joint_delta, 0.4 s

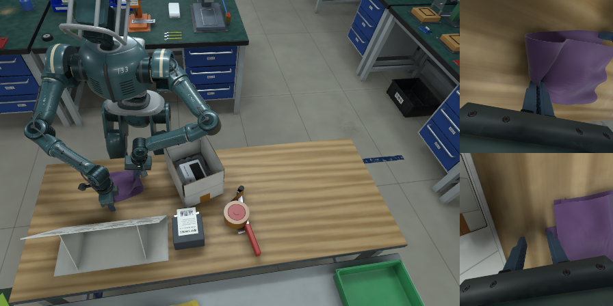R joints 72 6 -91 66 72 -79 -43, 513 12 21, 6 0 -100, -96 -27 -6, 37. L joints 75 41 -103 117 -111 60 92, 364 85 26, 5 -26 -97, 20 -95 26, 3. Torso joints 404. Base. Camera 1103 461 1167, -61 4 -79, -1 100 5

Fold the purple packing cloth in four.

R492499498493496507496500 L500500500499500500499497 B500500500
